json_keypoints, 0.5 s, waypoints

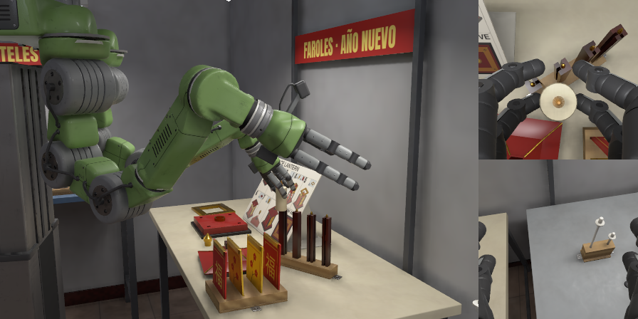R 545 -450 437, 87 0 -50, 0 -100 0, 126, tips 18 -74 147, 18 74 147, -18 74 147, -18 -74 147. L 605 152 254, 57 9 -82, 16 -99 1, 24, tips 18 20 147, 18 -20 147, -18 -22 147, -18 22 147. Base. Camera 267 -1170 576, 15 98 -17, 99 -15 -2
{"right": {"points": [441.3, -450.2, 497.5, 544.9, -377.2, 437.0, 545.3, -523.3, 437.7], "thumb": [18.4, -73.8, 146.7], "index": [18.4, 73.7, 146.7], "middle": [-18.4, 73.7, 146.7], "ring": [-18.4, -73.7, 146.7]}, "left": {"points": [536.4, 141.1, 352.1, 608.4, 129.6, 254.3, 601.3, 173.5, 254.0], "thumb": [18.4, 20.3, 146.7], "index": [18.4, -20.2, 146.6], "middle": [-18.4, -22.1, 146.8], "ring": [-18.4, 22.5, 147.0]}, "base": [0.0, 0.0, 0.000]}

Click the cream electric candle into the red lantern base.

{"right": {"points": [441.0, -449.8, 497.8, 544.6, -376.8, 437.3, 544.9, -522.9, 438.0], "index": [18.4, 73.6, 146.7], "middle": [-18.4, 73.6, 146.7]}, "left": {"points": [500.3, 246.3, 387.7, 572.0, 235.4, 289.5, 564.7, 279.2, 289.4], "thumb": [18.4, 21.0, 146.9], "index": [18.4, -21.0, 147.3], "middle": [-18.4, -8.1, 142.8], "ring": [-18.4, 7.9, 142.5]}}
